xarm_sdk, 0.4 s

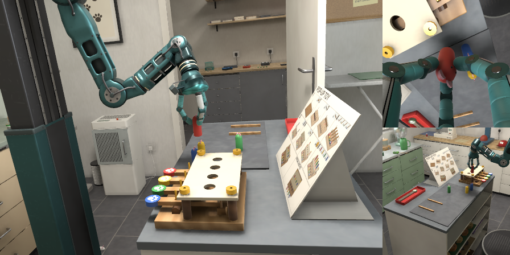R 434 20 202, 2 1 -100, -53 85 0, 23, tips 0 -20 152, 17 10 151, -16 10 152. Base. Camera 612 -959 466, -19 94 -28, 98 17 -10
arm.set_servo_cartesian([433.7, 20.1, 201.7, 179.8, 1.3, -148.1])
arm.set_gripper_position(132)
arm.move_thumb(0.0, -20.2, 151.8)
arm.move_index(17.3, 10.0, 151.5)
arm.move_middle(-16.5, 9.5, 151.5)
base.move(0.0, 0.0, 0.0)

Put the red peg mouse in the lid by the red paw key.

arm.set_servo_cartesian([493.9, -52.3, 183.5, 180.5, 1.6, -150.2])
arm.set_gripper_position(47)
arm.move_thumb(0.0, -13.0, 149.1)
arm.move_index(8.4, 2.5, 146.6)
arm.move_middle(-6.3, 2.7, 146.3)
base.move(0.1, 0.0, 0.0)
